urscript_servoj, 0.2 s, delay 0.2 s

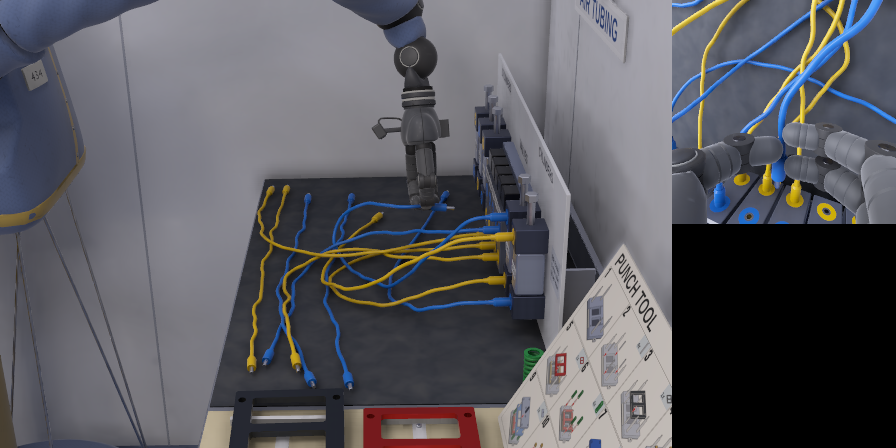R joints 115 9 -130 89 -75 16 68, 844 -115 115, 6 -35 -94, -4 94 -35, 0, tips 0 -13 160, 15 8 160, -15 11 160. Torso joints 649. Base. Camera 774 -1791 821, -5 91 -40, 100 4 -3
servoj([2.0106, 0.1648, -2.2611, 1.5489, -1.3144, 0.2867, 1.1949])
rq_move(255)
set_thumb([0.000, -0.013, 0.160])
set_index([0.015, 0.008, 0.160])
set_middle([-0.015, 0.011, 0.160])
set_torso([0.649])
set_base([0.000, 0.000, 0.0000])

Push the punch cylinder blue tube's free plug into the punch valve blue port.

servoj([1.9864, 0.1637, -2.3090, 1.4331, -1.3077, 0.2949, 1.0968])
set_thumb([0.000, -0.006, 0.156])
set_index([0.015, 0.003, 0.158])
set_middle([-0.015, 0.008, 0.159])
set_base([0.000, 0.000, 0.0004])
